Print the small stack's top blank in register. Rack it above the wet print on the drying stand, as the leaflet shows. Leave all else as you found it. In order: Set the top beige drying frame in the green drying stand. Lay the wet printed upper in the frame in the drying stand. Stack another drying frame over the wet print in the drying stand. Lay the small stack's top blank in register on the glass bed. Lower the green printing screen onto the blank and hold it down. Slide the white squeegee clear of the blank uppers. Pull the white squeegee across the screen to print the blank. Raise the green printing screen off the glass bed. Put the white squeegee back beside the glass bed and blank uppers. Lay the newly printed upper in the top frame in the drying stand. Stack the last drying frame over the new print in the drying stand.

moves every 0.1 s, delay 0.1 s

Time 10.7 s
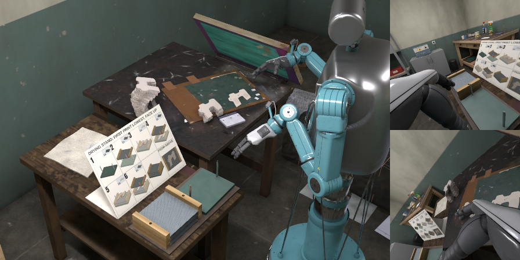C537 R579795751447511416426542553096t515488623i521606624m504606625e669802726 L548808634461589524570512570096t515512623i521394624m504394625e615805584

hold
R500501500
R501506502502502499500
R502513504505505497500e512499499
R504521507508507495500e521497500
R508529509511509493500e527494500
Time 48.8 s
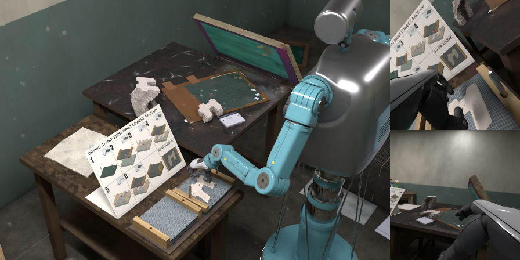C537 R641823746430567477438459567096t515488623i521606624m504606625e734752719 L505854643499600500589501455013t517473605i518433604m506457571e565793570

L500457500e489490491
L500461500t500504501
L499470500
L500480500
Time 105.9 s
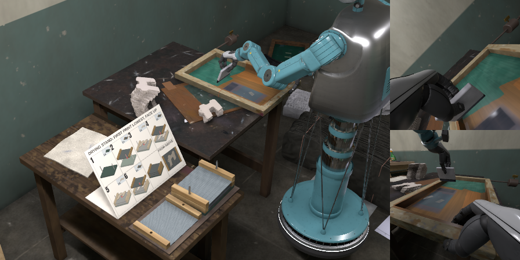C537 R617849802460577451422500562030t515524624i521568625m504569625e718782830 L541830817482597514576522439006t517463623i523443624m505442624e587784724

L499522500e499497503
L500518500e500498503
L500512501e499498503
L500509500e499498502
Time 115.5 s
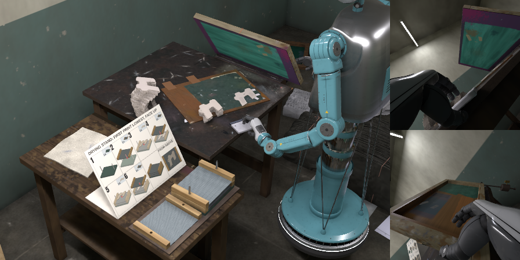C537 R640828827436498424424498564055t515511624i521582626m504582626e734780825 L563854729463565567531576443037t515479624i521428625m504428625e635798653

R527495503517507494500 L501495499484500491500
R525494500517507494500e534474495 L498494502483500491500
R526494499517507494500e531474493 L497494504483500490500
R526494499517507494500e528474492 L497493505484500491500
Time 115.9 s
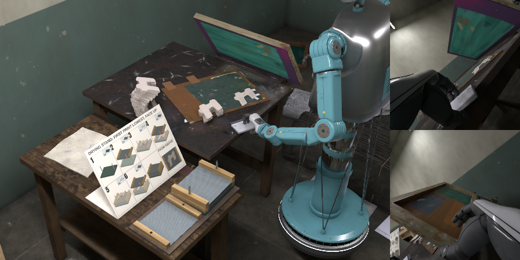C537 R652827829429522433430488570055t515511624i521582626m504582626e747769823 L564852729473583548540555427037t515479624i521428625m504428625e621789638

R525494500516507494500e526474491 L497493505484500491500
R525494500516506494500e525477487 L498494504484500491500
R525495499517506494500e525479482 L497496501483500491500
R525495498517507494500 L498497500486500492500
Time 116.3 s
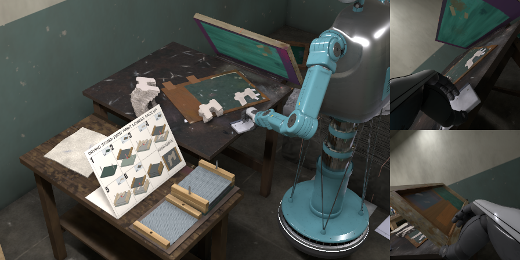C537 R662825830426543448435477572055t515511624i521582626m504582626e758759818 L564850730485595528546531417037t515479624i521427625m504428625e589775635

R526495498517507494500 L499498499490500494500
R526495498517507494500 L500499500495500497500
R524496498516507494500
R520496499513506495500
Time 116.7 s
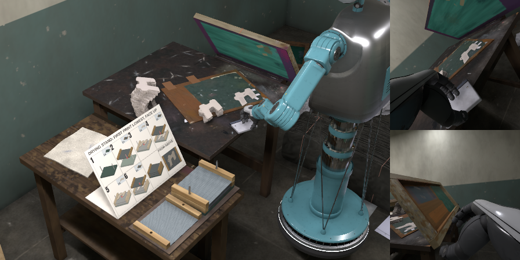C537 R673824830427561469440464572055t515511624i521582626m504582626e767754804 L563849730492598515548517414037t515479624i521427625m504428625e582771637

R515497500509504497500
R507499500505502499500
hold
hold
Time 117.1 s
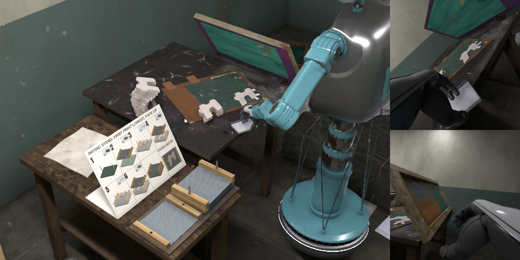C537 R678823830428567480442458570055t515511624i521582626m504582626e770753798 L563849730492598515548518414037t515479624i521427625m504428625e582771637

R500500500
hold
R500500499
hold
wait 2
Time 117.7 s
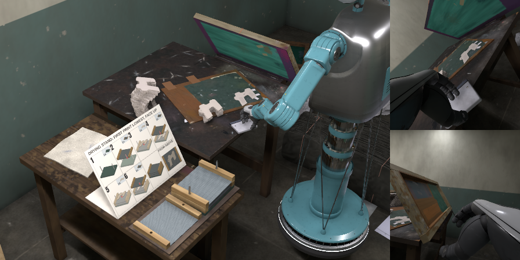C537 R678823829428567480442459570055t515511624i521582626m504582626e770753798 L563849730492598516548518414037t515479624i521427625m504428625e582771637

L500503499499498500500
L500506498499495500500
L500508498500494500500
L499507499500495500500
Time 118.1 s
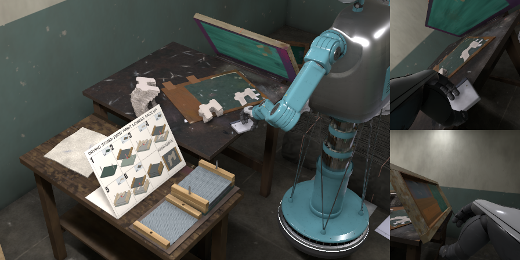C537 R678823829428567480442459570055t515511624i521582626m504582626e770753798 L563851729491599514553517417037t515479624i521427625m504428625e584773638

L494504504500498500500
L489502508500501500500
L485502511500502500500
L485502511500502500500m500498501
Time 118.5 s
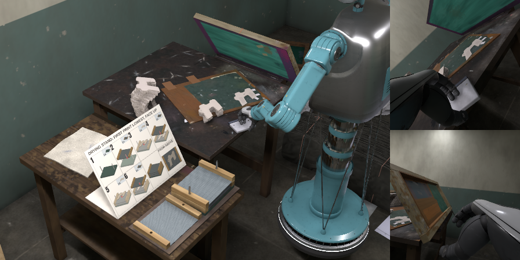C537 R678823829428567480442459570055t515511624i521582626m504582626e770753798 L559852732491598515553518417036t515479624i521428625m504429624e583775640

L485502511500503500500i500500501
L485502512m501497502
L485502512499502500500
L485502511499502500500i500499500
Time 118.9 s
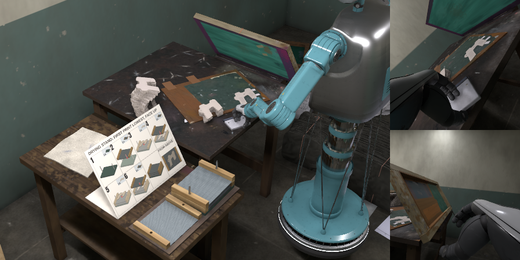C537 R678823829428567480442458570055t515511624i521582626m504582626e770753798 L553852737491598516550518415036t515479624i521429626m504428625e579775645

L485503510499503500500i499498500
L487501509
L492495506m499497501
L497486502
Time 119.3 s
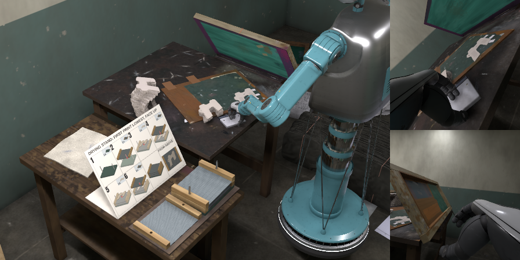C537 R678823830428567480442459570055t515511624i521582626m504582626e770753798 L549851741491598515548517414037t515479624i520427626m505427626e575775649

L500477500i501500500m499500500
R500500500 L500473500m500501499
L500477500m500502499
L500484500
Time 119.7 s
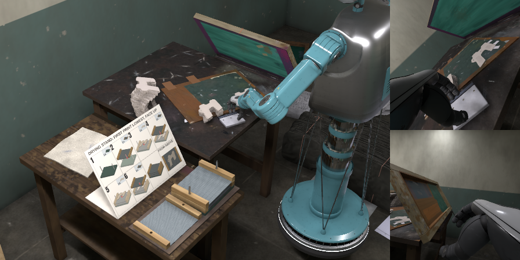C537 R678823830428567480442459570055t515511624i521582626m504582626e770753798 L548841741491598515548517414037t515479624i521427626m504427625e572769646

L500492500
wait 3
Lt500501500i500499500m500501500
Lt500508501i499490501m500508496
Lt500519501i497479501m501522479
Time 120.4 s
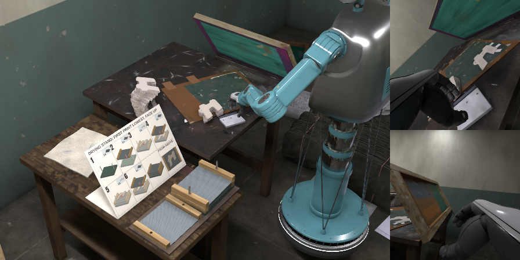C537 R678823830428567480442459570055t515511624i521582626m504582626e770753798 L548839741491599515548517414037t515479624i521427626m504428625e572768646

Lt500526500i495472499m502528459
Lt500525498i495480498m502520459
Lt500517497i496487497
Lm501500488
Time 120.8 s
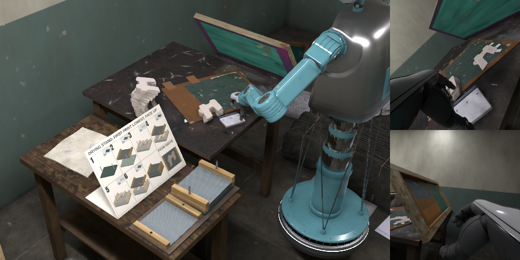C537 R678823830428567480442459570055t515511624i521582626m504582626e770753798 L548839741491598515548517414064t515507624i516398625m506457583e572768646

Lm500499494
hold
hold
hold
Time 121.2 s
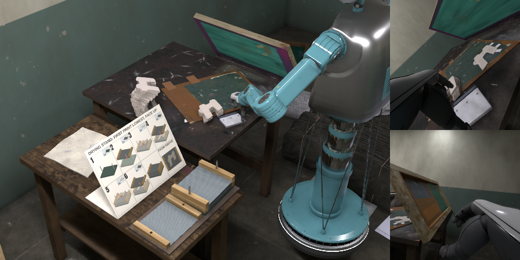C537 R678823830428567480442459570055t515511624i521582626m504582626e770753798 L548839741491599515548517414071t515512623i515396624m506456575e572768646

L503501512499500499500t500494502i500502501
L506502526499499499500t500488501i500508501
L509504539498498498500t500485500i500512501
L510504545497497498500t500488498i500512499
L512504549496497498500t500491494i500512492e498524547
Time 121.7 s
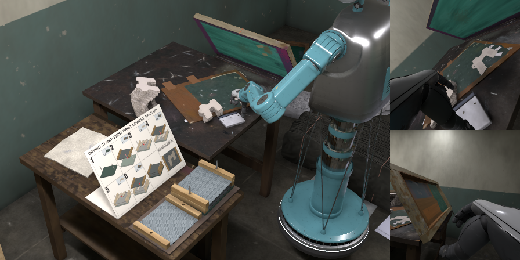C537 R678823830428567480442459570055t515511624i521582626m504582626e770753798 L551840753493599513550514415053t515499624i515406625m506456575e571777658

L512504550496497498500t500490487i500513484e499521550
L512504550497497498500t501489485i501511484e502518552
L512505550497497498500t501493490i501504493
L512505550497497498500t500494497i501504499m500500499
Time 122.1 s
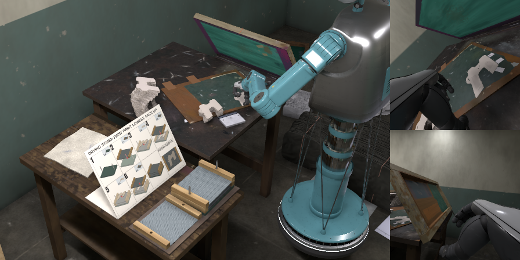C537 R678823830428567480442459570055t515511624i521582626m504582626e770753798 L556843773496600507554508416032t516486611i516422609m506456575e572785680

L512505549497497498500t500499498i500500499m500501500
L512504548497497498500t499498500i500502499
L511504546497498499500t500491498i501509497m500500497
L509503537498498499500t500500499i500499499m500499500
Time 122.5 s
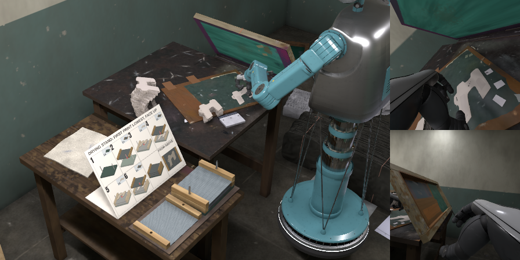C537 R678823830428567480442459570055t515511624i521582626m504582626e770753798 L562845794499600502558502419028t516483608i516424609m506457574e577787703

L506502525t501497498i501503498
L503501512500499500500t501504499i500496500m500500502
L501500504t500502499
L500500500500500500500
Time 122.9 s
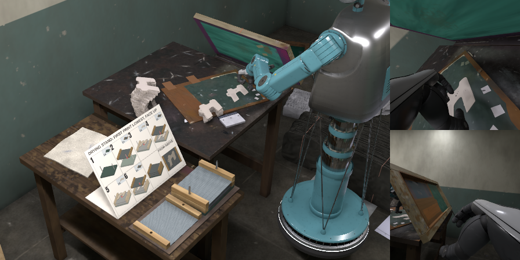C537 R678823830428567480442459570055t515511624i521582626m504582626e770753798 L564845803500600500559500420024t516480607i517426607m506456574e580787711

hold
hold
L493503506
L486507512
L482509517500499500500
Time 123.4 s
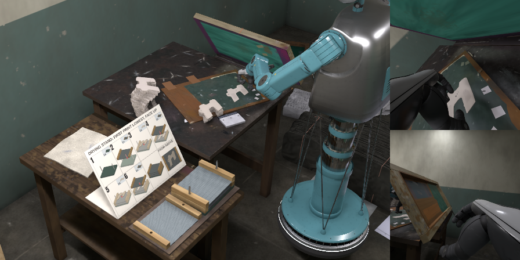C537 R678823829428567480442458570055t515511624i521582626m504582626e770753798 L562846805500600500559500419027t516482606i517425608m506456575e580785714

L481510517
L484511514
L490512509
L495512504
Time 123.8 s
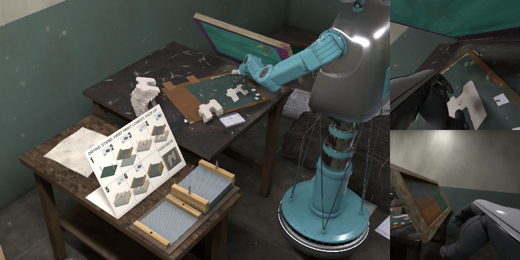C537 R678823830428567480442459570055t515511624i521582626m504582626e770753798 L555851811500600500560499420027t516482606i517425608m506456575e583781724

L499512501
L500511500
L500511499
hold
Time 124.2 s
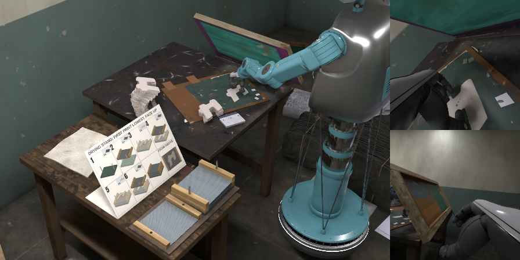C537 R678823830428567480442459570055t515511624i521582626m504582626e770753798 L554856812500600500560500420027t516482606i517425608m506456575e586781726

L500502500
L500501500i499499500
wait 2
Lt501495500i501505500
hold
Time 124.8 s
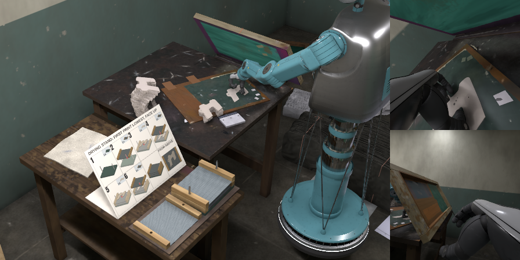C537 R678823830428567480442459570055t515511624i521582626m504582626e770753798 L554857811500600500560500420026t516481606i516425607m506456575e586781727

hold
Li500505501
Li500504501
Lt500501500i500504500
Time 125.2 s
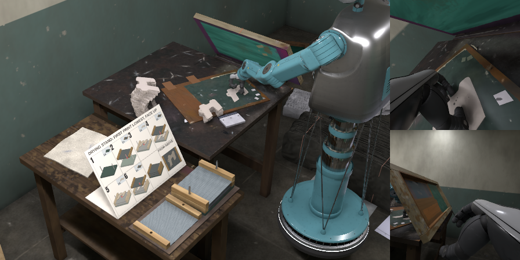C537 R678823830428567480442459570055t515511624i521582626m504582626e770753798 L554857811500600500560500420018t517477606i517432608m506456575e586781727

Lt499504500i500505500
Lt500499499i500501499m500500499
Lt500496499i500502499m500500497
hold
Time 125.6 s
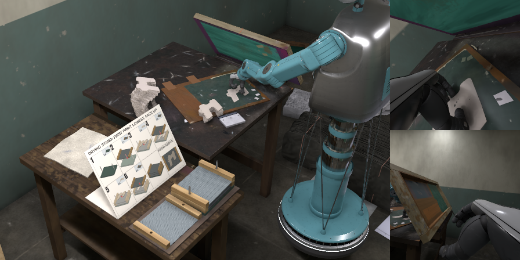C537 R678823830428567480442459570055t515511624i521582626m504582626e770753798 L554857811500600500560500420018t517478606i517433607m506456573e586781727

Lt500496499i500503499m500500497
Lm500500497
L500498500m500500497
L500494500m500500497
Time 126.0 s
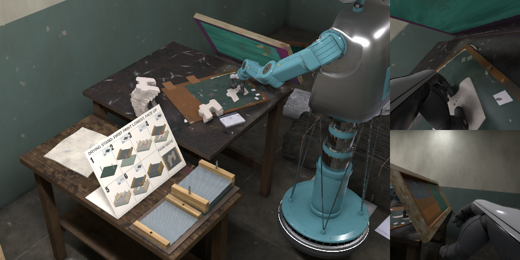C537 R678823830428567480442459570055t515511624i521582626m504582626e770753798 L554857811500600500560500420017t517476607i517432608m506456569e586781726

L499489499500499500500
L499483495m500500497e488500487
L499475490500499500500e482501478
L497465483500498500500
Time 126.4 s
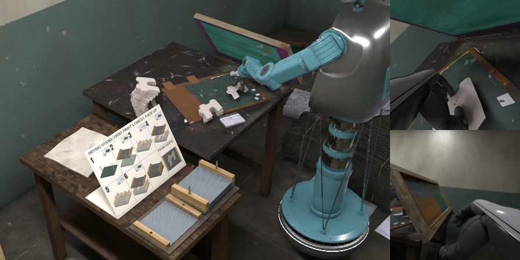C537 R678823830428567480442459570055t515511624i521582626m504582626e770753798 L554849809500600500561500421017t517476607i517432608m506456566e581782720

L496458478500497500500m500499498
L495455474500496500500
L494457470499495499500
L494462465499495499500
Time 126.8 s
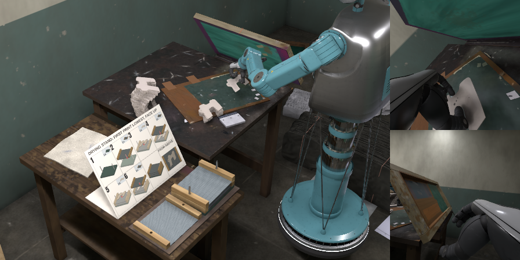C537 R678823830428567480442459570055t515511624i521582626m504582626e770753798 L552831799500600500565501424018t517476607i517432608m506455564e572782707

L492469459499494499500
L491477453500493500500e486494458
L491484450500493500500
L491489448499493499500
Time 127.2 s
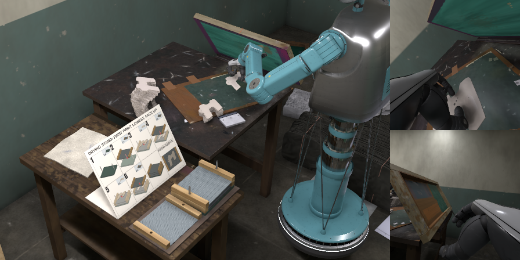C537 R678823830428567480442459570055t515511624i521582626m504582626e770753798 L549821780499600501572501431018t517476607i517432608m506455564e567780689

L490492448499492499500
L490493448499492500500
L490494447499492500500
L490494447500492499500
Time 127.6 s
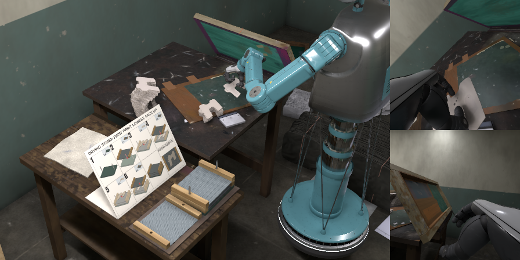C537 R678823830428567480442458570055t515511624i521582626m504582626e770753798 L545818758499600500580500439018t517476607i517432608m506455564e566776669

L491494449500493499500
L492494452499493500500e502474457
L493495459499494500500
L494496470500495500500
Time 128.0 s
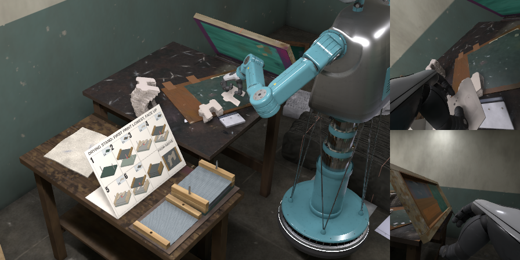C537 R678823829428567480442458570055t515511624i521582626m504582626e770753798 L541815737500600500585500448018t517476607i517432608m506455564e567766651

L496498482
hold
L500500499
hold
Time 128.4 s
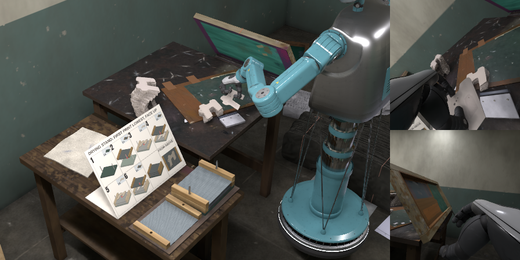C537 R678823830428567480442459570055t515511624i521582626m504582626e770753798 L540814733500600500586500450018t517476607i517432608m506455564e568763647

hold
B499503500
B497510501
B494520502
B492530502
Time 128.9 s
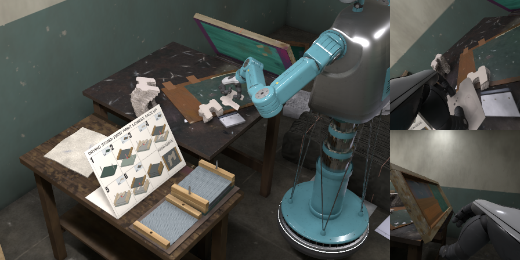C537 R676823826428567480442459570055t515511624i521582626m504582626e768753794 L539814729500600500587500450018t517476607i517432608m506455564e566763642

B489539503
B487547504
B485554505
B483559505
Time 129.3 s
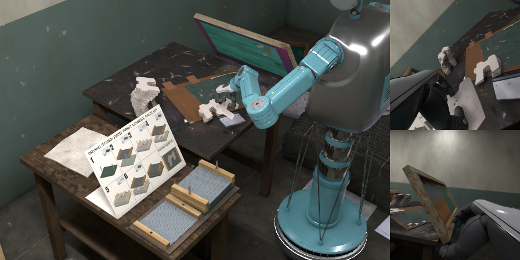C537 R667823807428567479441459569055t515511624i521582626m504582626e759753776 L530814708500600500587500451018t517476607i517432608m506455564e559763622

B482562505
L500500499 B482563505
B482562505
B483560505
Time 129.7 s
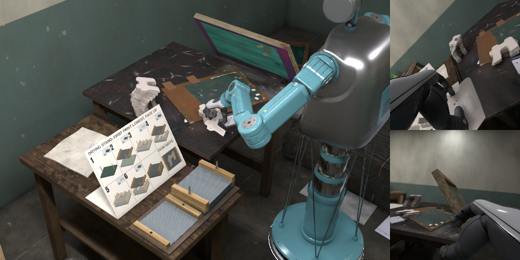C537 R654823780429567478440459568055t515511624i521582626m504582626e747753750 L519814679500600500588500452018t517476607i517432608m506455564e549763594

B484557504
B485552504
B487546504
B490537503
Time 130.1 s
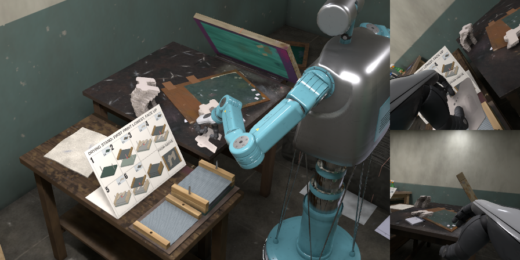C537 R644823757429567477439458568055t515511624i521582626m504582626e737753729 L510814654500600500588500453018t517476607i517432608m506455564e541763570

B492528502
B495518502
B498508501
hold
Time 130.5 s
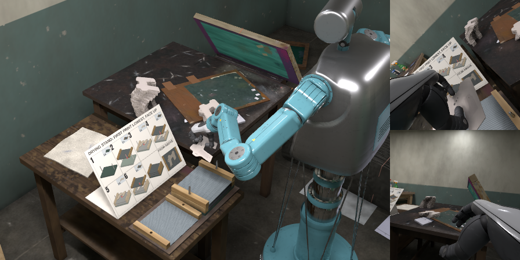C537 R640823748429567477439458567055t515511624i521582626m504582626e733753721 L507814645500600501589500454018t517476607i517432608m506455564e539763561

hold
hold
hold
L499512499
